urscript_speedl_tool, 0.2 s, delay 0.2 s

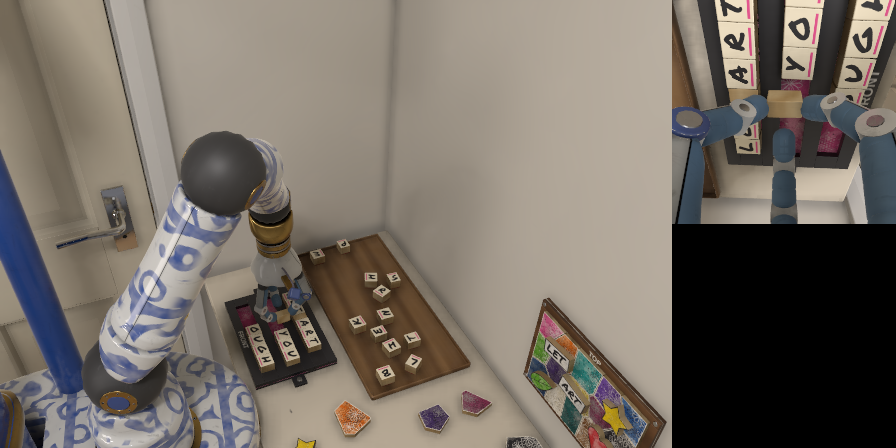R -114 870 854, 1 100 0, -100 1 9, 24, tips 0 -21 146, 18 12 147, -14 8 144. Camera 934, -1 62 79, 100 1 0

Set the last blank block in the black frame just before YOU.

speedl(in_tool([0.002, 0.005, 0.027, -0.01, -0.02, 0.00]), a=5)
rq_move(240)
set_thumb([0.000, 0.000, 0.000])
set_index([0.000, 0.000, 0.000])
set_middle([0.000, 0.000, 0.000])
